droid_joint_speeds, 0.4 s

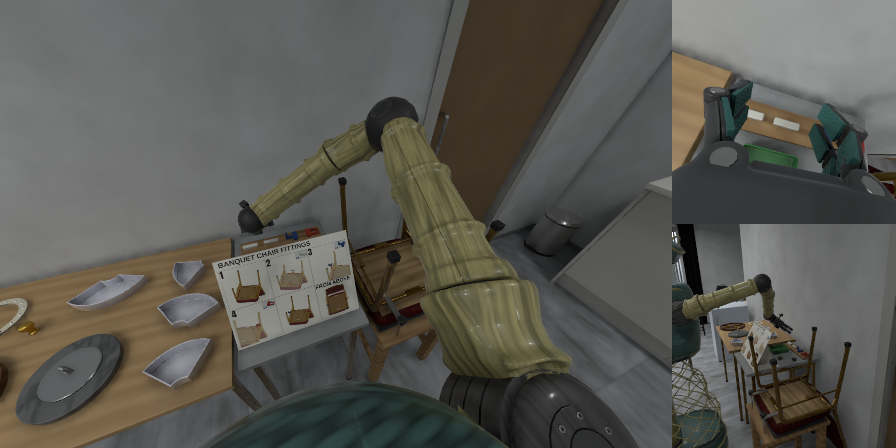R joints 111 20 46 100 44 53 111, 905 -56 917, 75 -6 -66, -7 -100 1, 84. Torso joints 656. Camera 126 -38 1514, 68 -34 -65, -44 -90 0

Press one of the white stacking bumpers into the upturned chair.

[-0.24, -0.34, -0.03, -0.46, 0.05, -0.05, 0.12, 0.25, 0.001]
